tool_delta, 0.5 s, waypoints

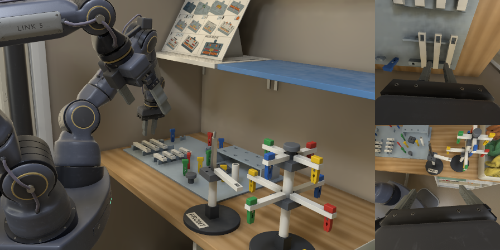R -86 192 841, 38 83 40, 72 0 -69, 110. L -159 503 1635, -13 98 17, -81 0 -59, 30. Base. Camera 597, 0 28 96, 100 -2 0

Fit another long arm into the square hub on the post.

R500500500 L477496516500500500500 B500500500
